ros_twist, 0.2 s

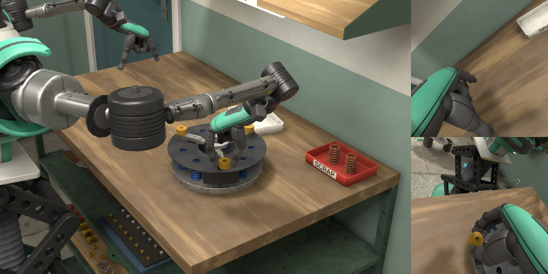R 398 -406 123, -1 0 -100, -63 78 1, 18, tips 14 30 125, 24 64 126, 6 62 125, -10 43 56, -22 42 51. L 485 155 146, 0 0 -100, -100 0 0, 72, tips 16 13 123, 15 -106 124, 6 -43 74, -10 -40 66, -22 -39 59. Base. Camera -248 -1308 796, 48 73 -48, 83 -55 0

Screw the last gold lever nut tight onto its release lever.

right_twist: {linear: {x: 0.045, y: 0.092, z: 0.013}, angular: {x: 0.01, y: 0.01, z: 1.47}}
right_gripper: {position: 0.003}
right_thumb: {thumb_x: 0.000, thumb_y: 0.000, thumb_z: 0.000}
right_index: {index_x: 0.000, index_y: 0.000, index_z: 0.000}
right_middle: {middle_x: 0.000, middle_y: 0.000, middle_z: 0.000}
right_ring: {ring_x: 0.000, ring_y: 0.000, ring_z: 0.000}
right_little: {little_x: 0.000, little_y: 0.000, little_z: 0.000}
left_twist: {linear: {x: 0.000, y: 0.000, z: 0.000}, angular: {x: 0.00, y: 0.00, z: 0.00}}
left_gripper: {position: 0.072}
left_thumb: {thumb_x: 0.000, thumb_y: 0.000, thumb_z: 0.000}
left_index: {index_x: 0.000, index_y: 0.000, index_z: 0.000}
left_middle: {middle_x: 0.000, middle_y: 0.000, middle_z: 0.000}
left_ring: {ring_x: 0.000, ring_y: 0.000, ring_z: 0.000}
left_little: {little_x: 0.000, little_y: 0.000, little_z: 0.000}
cmd_vel: {linear: {x: 0.000, y: 0.000}, angular: {z: 0.00}}
